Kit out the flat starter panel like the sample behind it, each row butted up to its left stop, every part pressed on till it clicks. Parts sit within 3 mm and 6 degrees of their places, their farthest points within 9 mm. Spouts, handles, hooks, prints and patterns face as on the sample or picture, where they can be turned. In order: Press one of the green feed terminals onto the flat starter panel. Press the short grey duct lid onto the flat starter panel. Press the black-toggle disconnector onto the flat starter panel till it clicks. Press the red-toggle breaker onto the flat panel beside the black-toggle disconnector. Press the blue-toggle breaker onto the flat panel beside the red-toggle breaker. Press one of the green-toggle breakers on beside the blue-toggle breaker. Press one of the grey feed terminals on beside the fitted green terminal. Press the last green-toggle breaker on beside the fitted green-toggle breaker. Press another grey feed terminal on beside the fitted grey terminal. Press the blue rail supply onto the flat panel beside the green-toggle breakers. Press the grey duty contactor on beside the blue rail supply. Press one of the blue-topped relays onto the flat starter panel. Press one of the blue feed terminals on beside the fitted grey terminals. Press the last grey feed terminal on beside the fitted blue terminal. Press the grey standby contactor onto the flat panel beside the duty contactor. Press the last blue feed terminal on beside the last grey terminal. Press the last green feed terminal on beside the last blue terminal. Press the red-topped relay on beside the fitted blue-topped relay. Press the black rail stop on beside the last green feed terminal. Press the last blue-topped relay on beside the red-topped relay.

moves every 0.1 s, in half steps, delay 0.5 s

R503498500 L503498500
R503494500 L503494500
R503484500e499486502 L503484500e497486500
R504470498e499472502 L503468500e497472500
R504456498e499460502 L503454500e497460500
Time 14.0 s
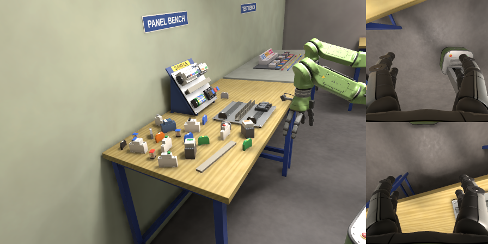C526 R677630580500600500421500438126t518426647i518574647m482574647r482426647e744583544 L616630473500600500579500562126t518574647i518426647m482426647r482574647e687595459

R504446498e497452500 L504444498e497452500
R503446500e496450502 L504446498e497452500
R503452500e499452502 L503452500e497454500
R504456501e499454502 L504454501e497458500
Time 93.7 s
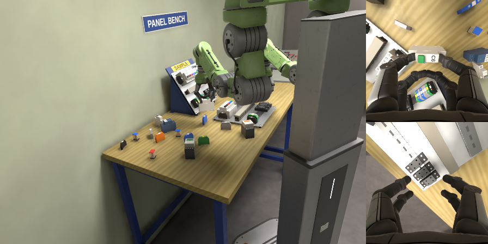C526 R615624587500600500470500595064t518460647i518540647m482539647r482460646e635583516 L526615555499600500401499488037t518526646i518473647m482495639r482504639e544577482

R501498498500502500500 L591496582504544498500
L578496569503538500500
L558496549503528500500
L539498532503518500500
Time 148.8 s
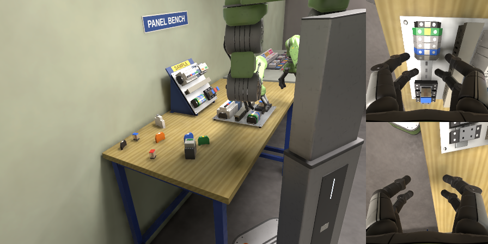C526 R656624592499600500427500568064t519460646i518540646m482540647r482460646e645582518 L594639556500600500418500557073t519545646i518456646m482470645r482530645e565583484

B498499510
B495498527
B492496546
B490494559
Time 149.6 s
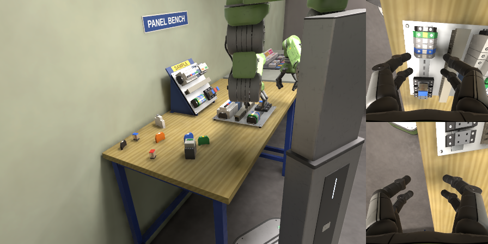C526 R650625594499600500424500565064t519460646i518540646m482540647r482460646e644582519 L591634554500600500415500553065t518540647i518460646m482461647r482539647e565581483

hold
hold
hold
hold
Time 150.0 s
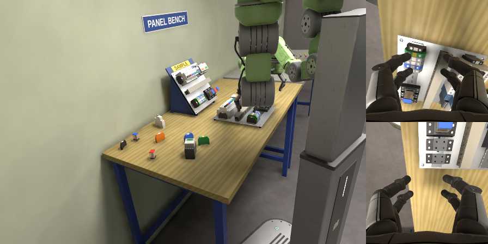C526 R630624596499600500414499551064t519460646i518540646m482540647r482460646e636582522 L578634547500600500407500538065t518540647i518460646m482461647r482539647e565581473

hold
hold
R496498495t500496500i500504500m500504500r500496500 L496486495
R490498493500496500500m500505500r500495500 L490470493500496500500
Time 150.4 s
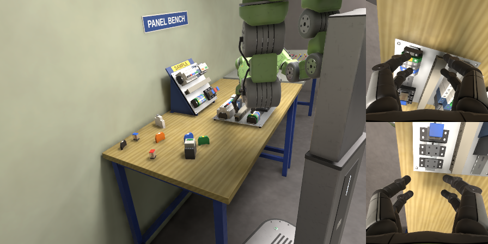C526 R626624596500600500412500548064t519460646i518540646m482540647r482460646e634582522 L576634546500600500406500534065t518540647i518460646m482461647r482540647e566581470

R474498485500490500500 L475454486500492500500
R454498475500484500500 L457450474500486500500
R427498464500476500500 L432464461500478500500
R405498453500468500500 L410484449500470500500
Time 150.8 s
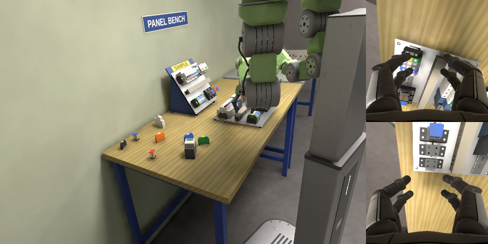C526 R626624596499600500412500548065t519460646i518540646m482540647r482460646e634582522 L576634546500600500406500534065t518540647i518460646m482461647r482540647e565581470

R388498445500462500500 L394496442500466500500
R381498442500460500500 L384498437500462500500e474510455
R380498436502458501500e485500493 L383500436499460502500e477518460
R383498429500458503500e479496481 L383502436499460502500
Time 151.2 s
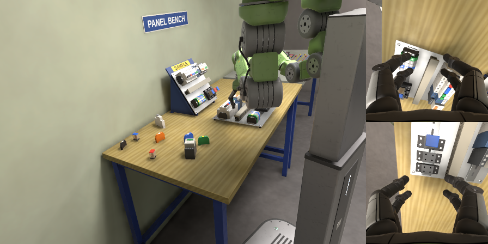C526 R619624593500600500408500540072t519456646i518544646m482544647r482456646e633582521 L569625543500600500404500527065t518540647i518460646m482461647r482540647e564578467

R388498420499458502500 L382500438499460502500
R394498414499458502500 L381498435499460502500
R401500405499458502500 L381500435499460502500
R406500399499458502500 L381500435499462502500
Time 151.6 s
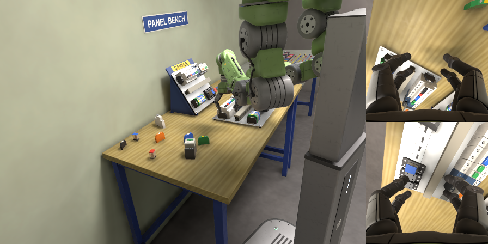C526 R596624583501600500401501514072t519456646i518544646m482544647r482456646e629583516 L547624531501600501400501502065t518540647i518460646m482461647r482540647e558578457

R409500395499458502500 L385500430499462502500
R410498397499458502500 L390498424499460502500
R410498397499458502500e480498493 L397498414499460502500e476506489
R409498398499458502500 L404500405499460502500
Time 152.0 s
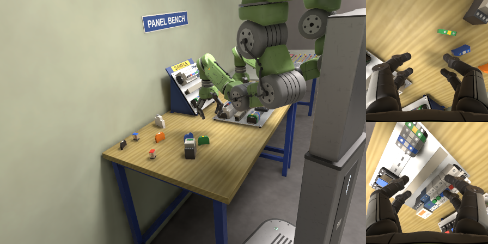C526 R573624567500600500401501484072t519456646i518544646m482544647r482456646e624582513 L523624519501600501403501474065t518540647i518460646m482461647r482540647e554580450

R409498398499458502500 L413500396499460502500
R409498398499458502500 L421498392499460502500
R409500398499458502500 L432500385499460502500
R409498398499458502500 L438500380498460503500
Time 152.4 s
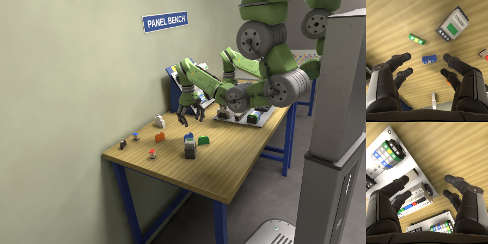C526 R554624546501600501410501456072t519456646i518544646m482544647r482456646e619583509 L499624504501600501414501448065t518540647i518460646m482461647r482540647e550579448

R409498398499458502500 L449500376498460503500
R409498398498456503500 L456498373497460500500
R408498400498456503500 L465498371497462500500
R410498401498458503500e418462465 L471498370499462502500
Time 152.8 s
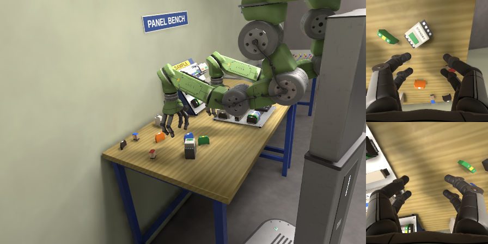C526 R535624525501600501427501431072t519456646i518544646m482544647r482456646e609581507 L481624483501600501432501426065t518540647i518460646m482461647r482540647e546580445

R415504407499462502500 L476498376499464502500
R423512416499466502500 L478498390497466500500
R438520433498472503500 L484498415497474500500
R454526452499478504500 L490498437497480500500
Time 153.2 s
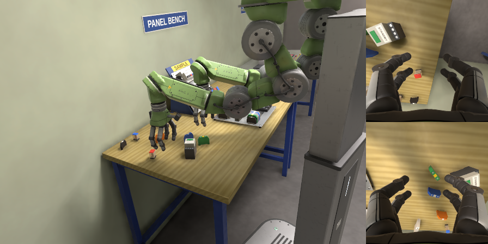C526 R516625504501600500451501413072t519456646i518544646m482544647r482456646e593578502 L471624458501600501456501410065t518540647i518460646m482461647r482540647e544579440

R475522473499486504500 L495498464499488502500
R490512490 L501498483499494502500
R500504500e497500500 L504498495e494510498
R502500501499500502500
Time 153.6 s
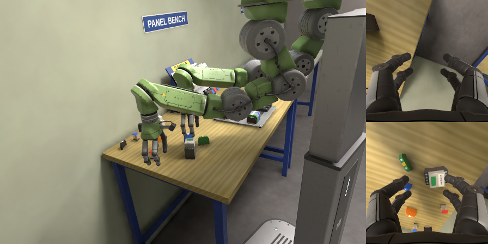C526 R499627486502600501476501403072t519456646i518544646m482544647r482456646e576570494 L465624433501600501479501402065t518540647i518460646m482461647r482540647e541579435

hold
hold
hold
hold
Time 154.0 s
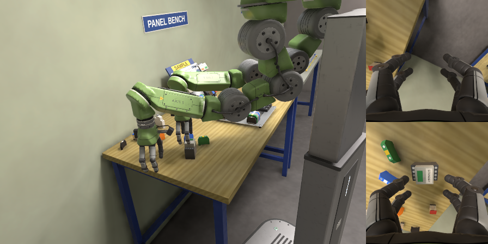C526 R493631480500600500484501401072t519456646i518544646m482544647r482456646e570568490 L464624426500600500486500401065t518540647i518460646m482461647r482540647e539579433

hold
R504498501
R506498502 L504496501
R508498503 L508496503
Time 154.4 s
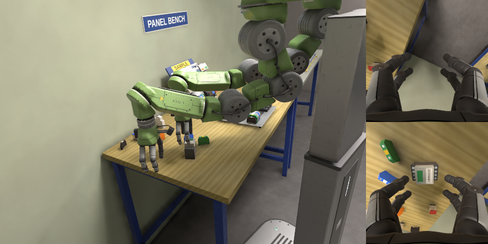C526 R493631480500600500484500401072t519456646i518544646m482544647r482456646e570568490 L464624426500600500486500401065t518540647i518460646m482461647r482540647e539580433

R508500503
R506500502
hold
hold
R500524503t500502500i500498500m500499500r500502500 Lt500501500i500499500m500498500r500502500
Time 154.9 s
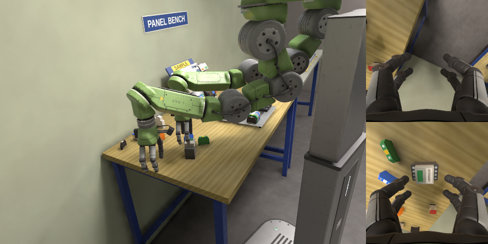C526 R493631481500600500484500401072t519456646i518544646m482544647r482456646e570568490 L464624427500600500486500401065t518540647i518460646m482461647r482540647e539580433

R498546506500502500500t500508500i500493500m500493500r500508500 Lt500507500i500493500m500492500r500508500
R500544507t500512500i500488500m500488500r500512500 Lt500510500i500490500m500490500r500510500
R500522503t500512500i500488500m500488500r500512500 Li500492500
R503508500t500512500i500488500m500488500r500512500
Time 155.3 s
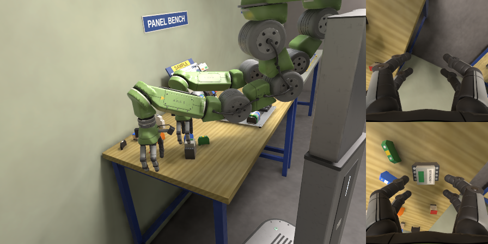C526 R494631481500600500484500401072t519456646i518544646m482544647r482456646e571569491 L464624427500600500486500401065t518540647i518460646m482461647r482540647e539580433

Rt500512500i500488500m500488500r500512500 Lt500501500
Rt500505500i500488500m500487499r500512500
R504500501t500502499i500498499m500495499r500505500
Rt500519493i500474490m500478491r500521491
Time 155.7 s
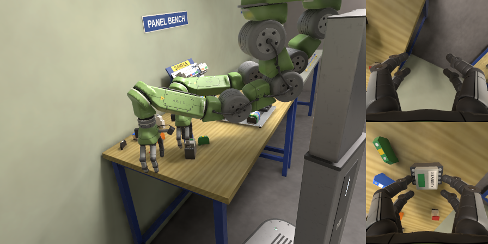C526 R493638482500600500483500401054t519465646i518536646m482536647r482464646e570570491 L464624427500600500486500401080t518548647i518452647m482453647r482547647e539580433

R504498501t500536483i500453474m500460476r500540476
R504486501t500545473i500441458m500452462r500547462
R506466502m500466474r500533474
R509432512500504500500t499546473i500440457m500465474r500534474
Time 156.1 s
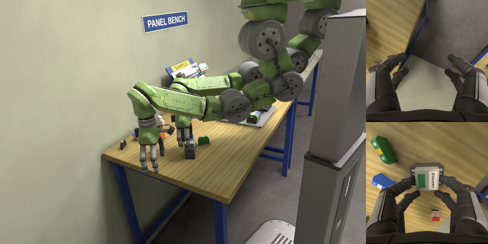C526 R493639482500600500483500401041t519472647i518529648m482522647r482478646e570571491 L464624427500600500486500401084t518550647i518450647m482451647r482549647e539580433

R519406525500512500500t499545474m500466474
R535392547500522500500i500439456m500466473
R551398569500530500500
R564428594501538498500
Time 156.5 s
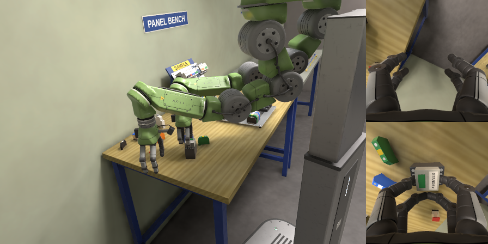C526 R493638482500600500483500401037t519475646i518528646m482504638r482495638e570571491 L464624427500600500486500401084t518550647i518450647m482451647r482549647e539580433

R573462609500546497500
R580486616500550497500
R582494617500552497500 L502498501
R583498619501552498500 L502498504
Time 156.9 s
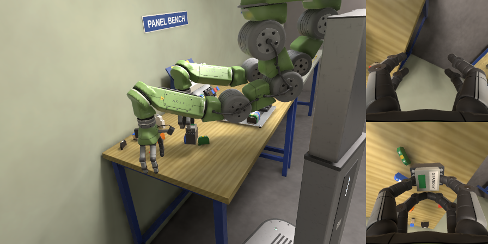C526 R498620489499600500473500404037t518475645i518528646m482504639r482495639e574568494 L464624427500600500486500401084t518550647i518450647m482451647r482549647e539580433

R582498620501552498500e554508541 L506498509500502500500
R582498620501550498500e549504538 L509498527500506500500
R582498620500550497500e546494535 L512498550500512500500e505500506
R585500620500552497500 L516500578500518500500e512508517
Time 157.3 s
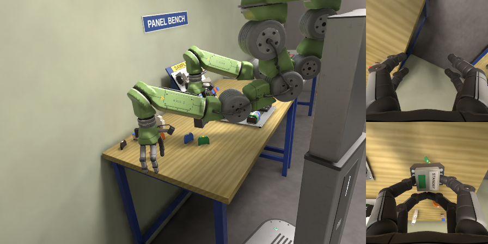C526 R512613511499600500444499417037t518475645i518528646m482504639r482495639e586570502 L464624427500600500486500401084t518550647i518450647m482451647r482549647e539580433

R582498620501552498500e537492533 L521498601500522500500e506508512
R582498620501552498500 L526500618500526500500
R582496620501550498500 L529498627502530501500
R583498619501550498500 L536498631502532501500
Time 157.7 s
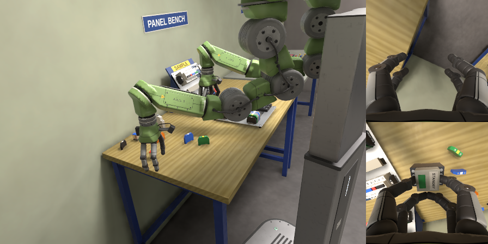C526 R529612535499600500419499441037t518475645i518528646m482504639r482495639e598573510 L465624431500600500484500401084t518550647i518450647m482451647r482550647e540579434

R582498617501552498500 L543498631503532500500
R582496617501552498500 L549502628501530498500
R582496617501550498500 L551504627501530498500
R582496617503550500500 L553516626503530500500
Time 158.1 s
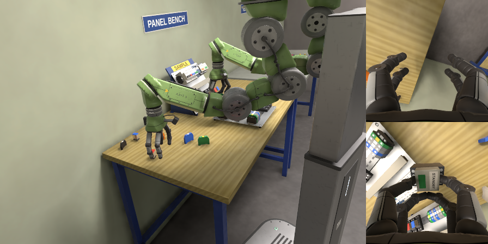C526 R545613559499600499403499474037t518475645i518528646m482504639r482495639e606572517 L469624452500600499468499405084t518550647i518450647m482451647r482550647e542580438

R580498616503548500500e510492566 L551528624503530500500
R576498608501546498500e510486566 L549544618503528500500e493514525
R569496598501542498500 L546550608503526500500
R553494576502534501500 L536546585503522500500
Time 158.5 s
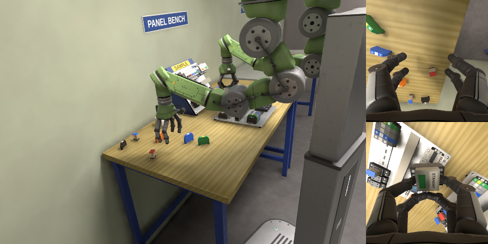C526 R562613583500600499401500510037t518475645i518528646m482504639r482495639e610572527 L478625479500600499448499415084t518550647i518450647m482451647r482550647e544580443

R537496553502524501500 L526538562503516500500
R519502527503514500500 L515524534503508500500
R510504510503506500500 L508512513503504500500
R503502500i499440456
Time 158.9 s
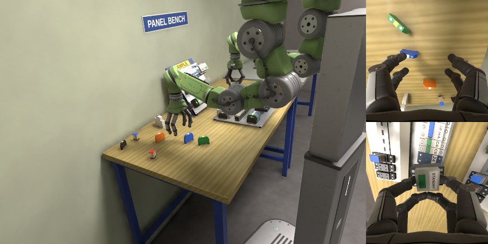C526 R578613606500600499410501543037t518475645i518528646m482504639r482495639e613571540 L488632504500600499431499427084t518550647i518450647m482451647r482550647e544581451

Ri499440456
Ri499440456
R500498497500500500500i499440456 L500500497
Ri499440456
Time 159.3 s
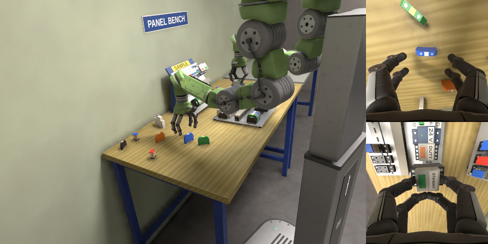C526 R584614617500600500417500556037t518475645i518528646m482504639r482495639e615570548 L493639516500600499425500434084t518550647i518450647m482451647r482550647e543583456

Ri498440456
Ri498440456
Ri498440456
Ri498440456
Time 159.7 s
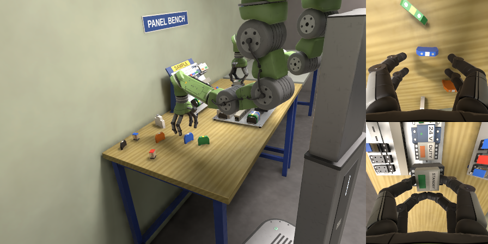C526 R585614617500600500417500556037t518475645i518528646m482504639r482495639e615571548 L493639516500600500424500435084t518550647i518450647m482451647r482550647e543584457

Rt501544475i498440456
R501496496i498440456
R498496493i498440456 L498500496
Ri498440456
Ri498440456
Ri498440456
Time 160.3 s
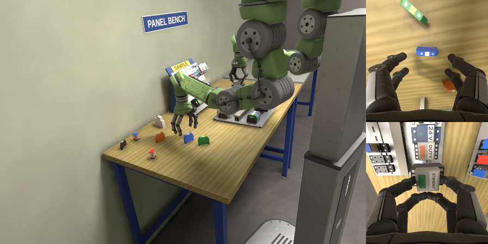C526 R585614617500600500417500556037t518475645i518528646m482504639r482495639e615571548 L493639516500600500424500435084t518550647i518450647m482451647r482550647e543584456

Ri498440456
R502502497i498440456
R502522497i498440456
R504544498t499544475i498440455
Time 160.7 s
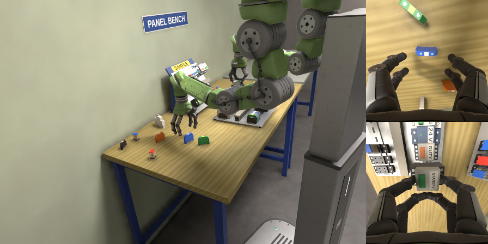C526 R584614616500600500417500556037t519475645i518528646m482504639r482495639e615571548 L493639516500600500424500435084t518550647i518450647m482451647r482550647e543584456

R504556498i498440455
R502556497i498440455
R500556497i498440455
R500552497i498440455 L501498496
R499538494i498440455
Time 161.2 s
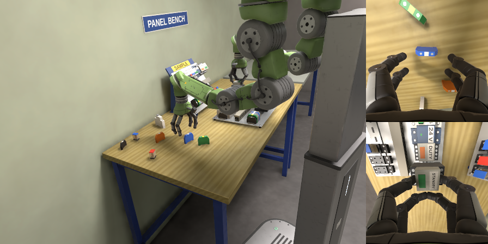C526 R584616616500600500417500556037t519475645i518528646m482504639r482495639e615572548 L493639516500600500424500435084t518550647i518450647m482451647r482550647e543584456

R499522492i498440455
R498518493i498440455
R501520496i498440455
R501526496i498440456
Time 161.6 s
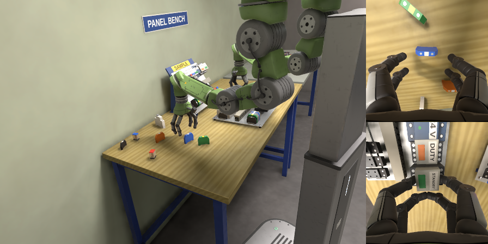C526 R585628616500600500417500556037t518475646i518528646m482504639r482495639e615579547 L493639516500600500424500435084t518550647i518450647m482451647r482550647e543584456

R501534496i498440457
R501534498t500545473i500440458
L499502504
hold
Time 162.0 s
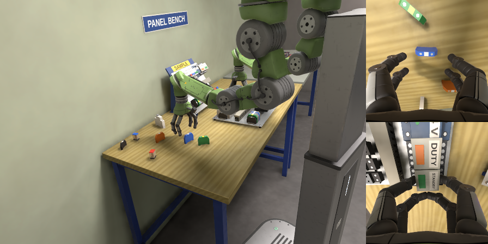C526 R584635616500600500417500556037t518475645i518528646m482504639r482495639e615582546 L493639515500600500424500435084t518550647i518450647m482451647r482550647e543584456

hold
R504514495t500535485i500454476m500474482r500526482e500510493 L501534506t500496500i500503500m500503500r500497500e502520501
R504498495t500511498i500485497m500491496r500509496e500494493 L502562504499500502500t500490500i500509500m500509500r500492500e502530501
R501496496t500499500i500500501m500500501r500500501 L503558502t500488500i500512500m500512500r500488500e503524500
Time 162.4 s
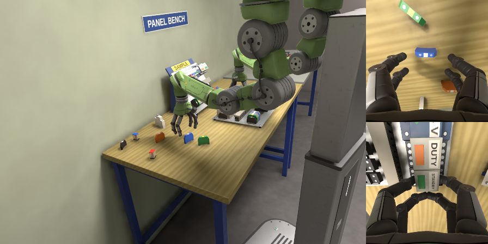C526 R584635616499600501417499556037t518474645i518527645m482504639r482495639e615582546 L493639515500600501424501435084t518550647i518450647m482451647r482550647e542584457

Rt500499500i500501500m500501500r500499500 L500526500i500512500m500512500r500488500e500508500
Rt500500499m500501499r500499499 L502510494t500493500i500512500m500512500r500488500e500504500
Rt500500499i500502500m500501499r500499499 Lt500490500i500512500m500512500r500488500e499502502
R502492497t500494500i500505500m500509502r500491502 L502498497500502500500t500488500i500512500m500512500r500488500
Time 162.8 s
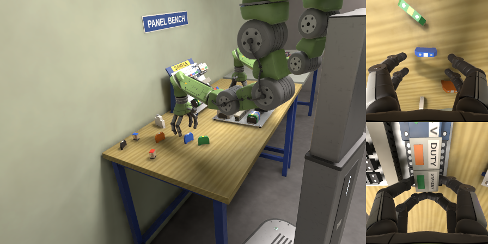C526 R584635616499600500417499556037t518473644i518527645m482504639r482495639e615582547 L493641515500600501424501435083t518549647i518451647m482451647r482549647e542585457

R501482498t500491502i500508501m500521505r500479505 Lt500492498i500512497m500511497r500489497
R501464498t500494502i500508501m500523506r500478506 L500498500500500500500t500475492i500539485m500532486r500468486
R502450497i500503501m500518504r500483504 Lt500460481i500557466m500547469r500453469
R508450496500502500500t500502501i500498500m500510502r500491502 L501486498t500455477i500560460m500542469r500458469
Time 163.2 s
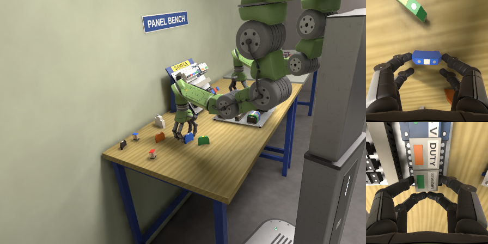C526 R584635616500600500417500556043t519470645i518529646m482507640r482493640e615581546 L493650516500600500424500435056t518537647i518464647m482465647r482536647e543588456

R515462494500506500500r500495501 L504470498t500451474i500563457m500532477r500467477
R530478490500514500500t500502500i500498500m500503500 L513438502500504500500m500532478r500468478
R544492486498520499500r500498500 L527416508500510500500t500453475
R562498482498528499500 L550420520500518500500i500563458m500533476r500468476
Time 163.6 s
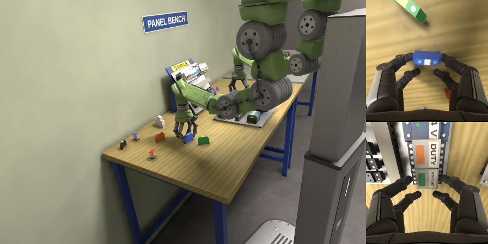C526 R584632616500600500417500556058t519463646i518537647m482524645r482476645e615580546 L493649516500600500424500435050t518534647i518467647m482484643r482516643e543588456

R574500479500534500500 L574444529498526499500
R587498475500542500500 L598472540498536499500
R595500471500546500500 L615488547500542500500
R600500471498546499500 L625498550501546498500
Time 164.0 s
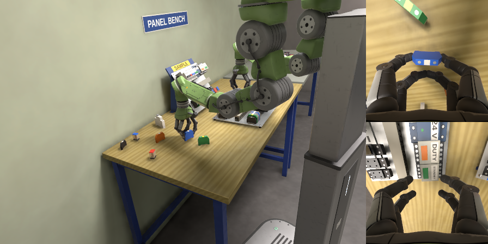C526 R587624615500600501420500560054t519465647i518535647m482534647r482466647e617578545 L494643516500600500423500436048t518532646i518467646m482495638r482505638e543586456

R600500471498546499500e522504484 L627500551500546497500e529506517
R599498472498548499500e537502468 L628502553500546497500
R597500471500548500500 L627500554501546498500
R600498471500548500500e530500470 L627500551501546498500
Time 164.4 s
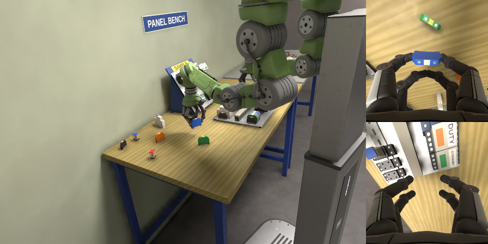C526 R601624611500600500436500577054t519465646i518535647m482535647r482465647e624581539 L508631522499600500413499450048t518532646i518467646m482496639r482505639e548581457

R599500470498548499500e527500475 L627500551501546498500
R599498470500548497500e525498477 L627500551500548497500
R599500470500546497500e523500480 L628500553500548497500
R595498471498544499500e523494483 L627498551501546498500
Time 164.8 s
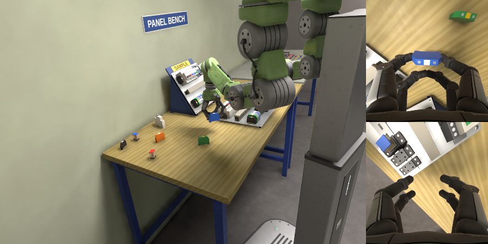C526 R622624605500600500465500594054t519465646i518535647m482535647r482465647e632583532 L533631532499600499402499480048t518532646i518467646m482496639r482505639e554582459

R588498474498542499500e521492489 L624500552501544498500
R575498477500538500500 L613498546501540498500
R563498480501530498500 L598498540501536498500
R545498484500522497500 L571498529501528498500
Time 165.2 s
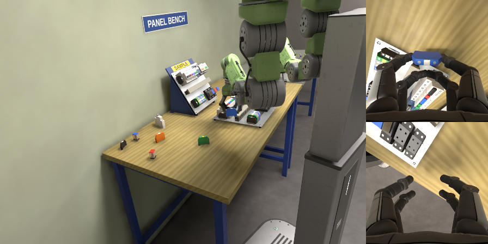C526 R642624599499600500499500600054t519465646i518535647m482535647r482465647e638584526 L560631543499600499401499513048t518532646i518467646m482496639r482505639e561581467

R530498487498514499500 L548500519502518497500
R516498492500508500500 L524502508502508497500
R506498495500504500500 L509504502501504498500
L500504497
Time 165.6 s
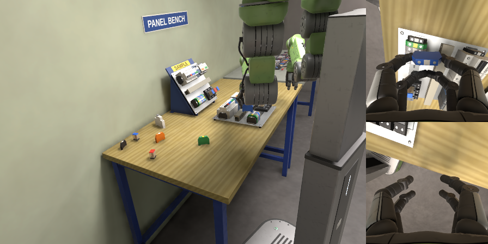C526 R660624594499600500529500596054t519465646i518535647m482535647r482465647e642583523 L585632554499600499410500543048t518532646i518467646m482496639r482505639e570578479

hold
hold
hold
hold
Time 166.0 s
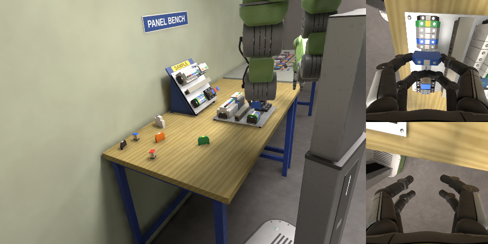C526 R668624592499600500540501592054t519465646i518535647m482535647r482465647e644583522 L597632559500600499417500556048t518532646i518467646m482496639r482505639e575576485

L498520499502498501500
L497542498503496500500
L498554496
L500548497
L498536496
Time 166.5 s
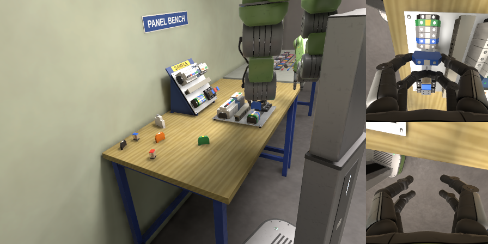C526 R668624592500600499540501591054t519465646i518535647m482535647r482465647e644583522 L597632559500600499418500557048t518532646i518467646m482496639r482505639e575576485

L498524493
L498518493
R501498496 L498518496
L498524496
